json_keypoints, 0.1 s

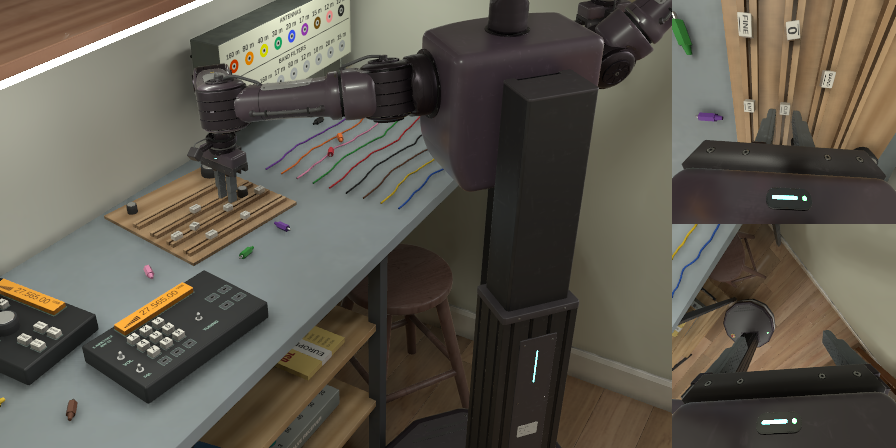R 326 -394 329, 0 0 -100, 0 -100 0, 110. L 455 475 60, 0 0 -100, 85 53 0, 23. Base. Camera -1244 736 1038, 81 -25 -53, -31 -95 -3
{"right": {"points": [326.3, -393.8, 449.1, 325.9, -328.7, 329.1, 325.9, -458.7, 329.1]}, "left": {"points": [455.3, 474.5, 180.3, 473.3, 485.9, 60.3, 436.8, 463.2, 60.3]}, "base": [0.0, 0.0, 0.000]}

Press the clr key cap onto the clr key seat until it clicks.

{"right": {"points": [326.1, -393.7, 449.2, 325.8, -328.6, 329.2, 325.8, -458.6, 329.1]}, "left": {"points": [454.7, 474.8, 179.0, 473.1, 486.3, 59.0, 436.6, 463.6, 58.9]}, "base": [0.0, -0.1, 0.000]}
